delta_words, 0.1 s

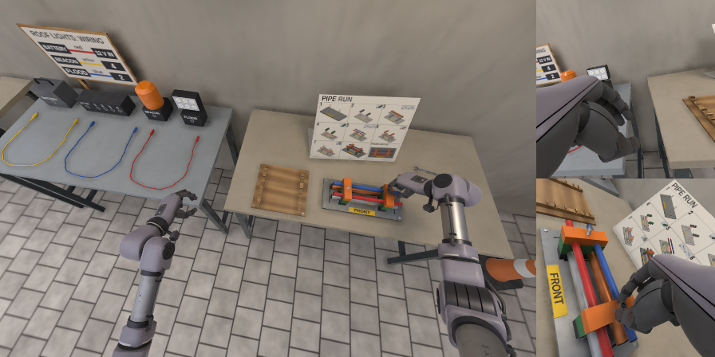R 504 747 317, 0 100 0, -53 -1 85, 0, tips 15 37 124, 21 59 125, 5 45 63, -12 43 56, -28 41 51. L -273 700 252, 41 84 34, 15 31 -94, 26, tips 15 -26 124, 22 -67 125, 5 -68 125, -11 -40 66, -27 -37 60. Base. Head 0 63. Camera 853, 0 89 45, 100 0 0

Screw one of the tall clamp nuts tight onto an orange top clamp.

R down 2 open 1t503513495i499487495m500500500r500500500l500500500 L right 0t500500500i500500500m500500500r500500499l500500500 B500500500
